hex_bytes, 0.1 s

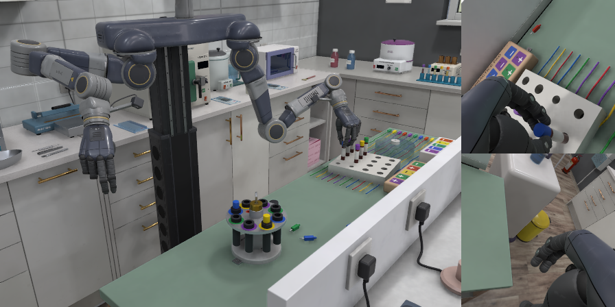R -301 431 895, 0 100 0, 23 0 -97, 45, tips 15 17 124, 24 77 125, 7 77 126, -10 40 66, -21 39 60. L 427 572 1497, 0 100 0, -44 0 90, 10, tips 14 -32 124, 24 -56 126, 6 -58 125, -10 -40 65, -21 -40 58. Base. Camera 677, -1 38 93, 100 2 0

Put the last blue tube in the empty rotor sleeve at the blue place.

800800800800800800861800800800800800800800800800800800800800800800800800800800800800FFF8008008008008008008028147F78008007EC8057F87F1800800800
